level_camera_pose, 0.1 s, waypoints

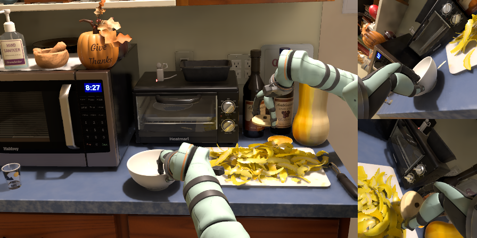R 232 414 1068, 1 100 0, -40 0 92, 70, tips 12 -1 105, 18 81 105, 3 82 105. L -47 483 871, -19 90 40, 38 44 -81, 1, tips 13 -36 104, 18 -49 105, 3 -50 106. Camera 541, -1 35 94, 100 4 0
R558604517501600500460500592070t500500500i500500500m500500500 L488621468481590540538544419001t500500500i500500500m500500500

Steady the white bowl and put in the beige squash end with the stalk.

R547603511500600500448500585055t500507501i500496501m500498500 L488621468481589541538545419000t500498499i500502499m500503499
